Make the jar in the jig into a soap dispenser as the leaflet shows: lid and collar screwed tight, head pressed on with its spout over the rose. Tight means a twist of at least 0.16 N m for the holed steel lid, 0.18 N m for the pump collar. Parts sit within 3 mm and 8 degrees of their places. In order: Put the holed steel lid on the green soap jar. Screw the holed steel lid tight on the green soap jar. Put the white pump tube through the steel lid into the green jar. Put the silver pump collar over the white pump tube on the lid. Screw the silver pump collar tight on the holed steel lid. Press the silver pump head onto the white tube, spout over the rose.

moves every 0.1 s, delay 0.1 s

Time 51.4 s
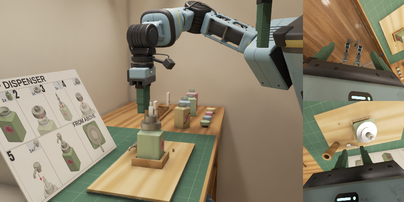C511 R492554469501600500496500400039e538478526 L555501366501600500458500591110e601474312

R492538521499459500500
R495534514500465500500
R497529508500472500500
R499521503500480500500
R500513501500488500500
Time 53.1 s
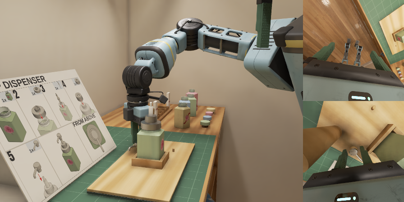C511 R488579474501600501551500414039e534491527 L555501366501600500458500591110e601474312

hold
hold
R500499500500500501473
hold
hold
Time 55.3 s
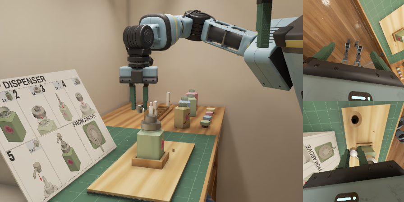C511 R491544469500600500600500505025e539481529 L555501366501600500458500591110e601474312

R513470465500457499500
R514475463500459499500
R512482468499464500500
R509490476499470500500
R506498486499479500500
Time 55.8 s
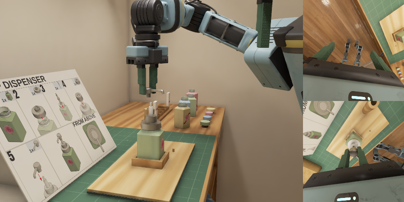C511 R498532452500600500572500569025e536474519 L555501366501600500458500591110e601474312

R503503494500487500500
R500504498500494500500
hold
R500500500
hold
hold
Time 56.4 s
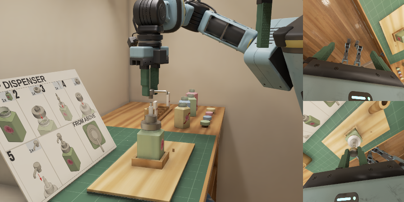C511 R499533450500600500563500578025e535474518 L555501366501600500458500591110e601474312

hold
R501504501
R502507502
R501508501
R501507500
R500508500
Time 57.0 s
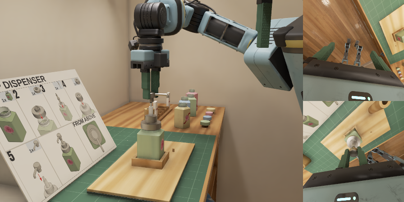C511 R499536451500600500563500577025e535475519 L555501366501600500458500591110e601474312

R500508500
R500508501
R500509501
R500511501
R500512501
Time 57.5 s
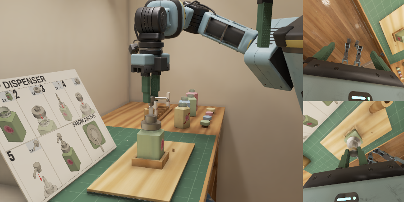C511 R499539450499600500563501578025e535476519 L555501366501600500458500591110e601474312

R500510501
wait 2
R500506501
R500503501
R500501501
R500499501
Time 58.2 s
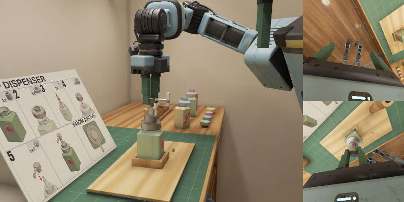C511 R499539450500600500563500578025e535476519 L555501366501600500458500591110e601474312

R500498500
hold
hold
R500499500500500500526
hold
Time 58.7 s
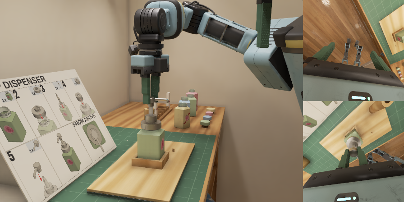C511 R499539451500600500563500577028e535476519 L555501366501600500458500591110e601474312

hold
hold
hold
R500496500
R500489500
R501478501
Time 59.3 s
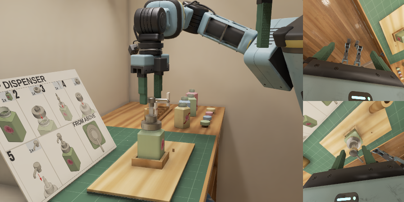C511 R499537451500600500563500577051e535475519 L555501366501600500458500591110e601474312

R502467502500500500540e505493502
R509465506500500500540
R517469513500500500540
R523475518500500500540
R526482520500500500530
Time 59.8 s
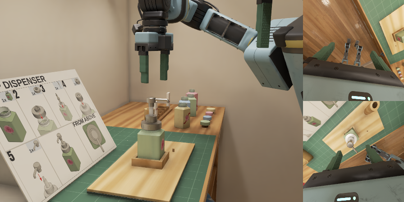C511 R506520456500600500563500578094e541472525 L555501366501600500458500591110e601474312

R523488516
R515492511
R507496506
hold
hold
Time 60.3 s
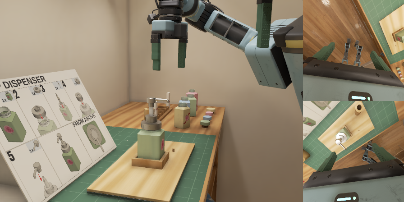C511 R513516461500600500563500578110e545474531 L555501366501600500458500591110e601474312

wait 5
R501500500
hold
R500500500
hold
hold
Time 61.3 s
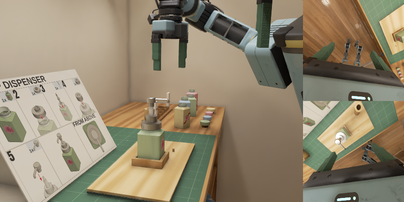C511 R513516461500600500563500578110e545474531 L555501366501600500458500591110e601474312

hold
hold
hold
hold
hold
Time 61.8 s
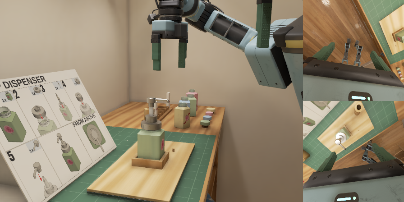C511 R513516461500600500563500578110e545474531 L555501366501600500458500591110e601474312

done
